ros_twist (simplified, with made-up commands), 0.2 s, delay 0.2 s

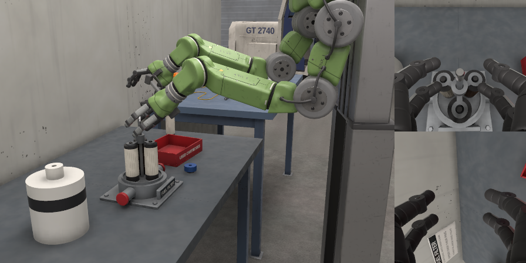R 596 -188 255, 76 -9 -64, -62 16 -77, 63, tips 18 -40 147, 18 39 146, -18 40 147, -18 -40 147. L 524 81 211, 74 -19 -65, -25 -97 0, 55, tips 19 37 147, 18 -33 147, -18 -33 147, -18 33 146. Base. Camera 201 1182 524, 13 -95 -28, -99 -13 -1

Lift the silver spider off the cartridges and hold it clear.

right_twist: {linear: {x: 0.000, y: 0.000, z: 0.000}, angular: {x: 0.00, y: 0.00, z: 0.00}}
right_gripper: {position: 0.064}
right_thumb: {thumb_x: 0.000, thumb_y: 0.000, thumb_z: 0.000}
right_index: {index_x: 0.000, index_y: 0.000, index_z: 0.000}
right_middle: {middle_x: 0.000, middle_y: 0.000, middle_z: 0.000}
right_ring: {ring_x: 0.000, ring_y: 0.000, ring_z: 0.000}
left_twist: {linear: {x: 0.005, y: 0.001, z: -0.002}, angular: {x: 0.00, y: 0.00, z: 0.00}}
left_gripper: {position: 0.052}
left_thumb: {thumb_x: 0.000, thumb_y: -0.010, thumb_z: 0.001}
left_index: {index_x: 0.000, index_y: -0.008, index_z: -0.001}
left_middle: {middle_x: 0.000, middle_y: -0.009, middle_z: -0.002}
left_ring: {ring_x: 0.000, ring_y: 0.010, ring_z: -0.002}
cmd_vel: {linear: {x: 0.000, y: 0.000}, angular: {z: 0.00}}
